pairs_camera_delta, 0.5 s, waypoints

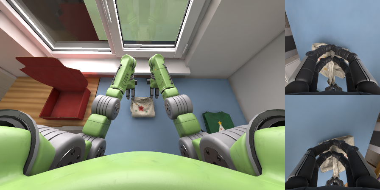R 84 11 762, 0 83 56, 0 56 -83, 0, tips 18 -3 147, 18 6 148, -18 4 147, -18 -10 147. L -85 17 760, 0 83 55, 0 -55 83, 0, tips 18 2 147, 18 -7 148, -18 -9 148, -18 7 148. Base. Head 0 62. Camera 754, 0 -47 -88

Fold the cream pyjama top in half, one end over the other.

R: position x=+2 y=-2 z=+14 rotation rx=-7.9 ry=+0.2 rz=+0.1 thumb thumb_x=+0 thumb_y=+31 thumb_z=-22 index index_x=+0 index_y=-45 index_z=-36 middle middle_x=+0 middle_y=-41 middle_z=-32 ring ring_x=+0 ring_y=+44 ring_z=-33 | L: position x=+1 y=-2 z=+14 rotation rx=-7.3 ry=+0.0 rz=+0.0 thumb thumb_x=+0 thumb_y=-31 thumb_z=-22 index index_x=+0 index_y=+44 index_z=-35 middle middle_x=+0 middle_y=+44 middle_z=-34 ring ring_x=+0 ring_y=-45 ring_z=-34 | base forward=+0 left=+0 turn_left=+0.0
